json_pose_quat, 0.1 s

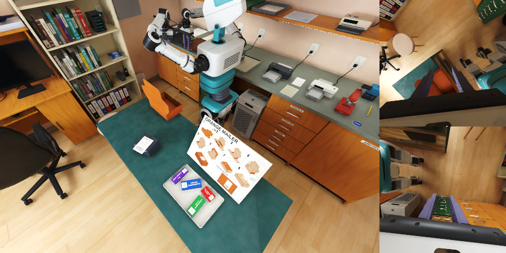R 450 -40 280, 0 0 -100, 100 0 0, 40. L 385 257 342, 3 12 -99, -44 -89 -12, 60. Base. Camera -663 928 920, 48 -42 -77, -67 -74 -2
{"right": {"position": [0.450, -0.040, 0.280], "rotation": [0.001, -0.706, -0.708, -0.001], "gripper": 0.040}, "left": {"position": [0.385, 0.257, 0.342], "rotation": [0.063, -0.972, 0.227, 0.001], "gripper": 0.060}, "base": [0.000, 0.000, 0.000]}

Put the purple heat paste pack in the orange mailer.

{"right": {"position": [0.451, -0.040, 0.280]}, "left": {"position": [0.385, 0.257, 0.341]}, "base": [-0.057, 0.001, -0.007]}
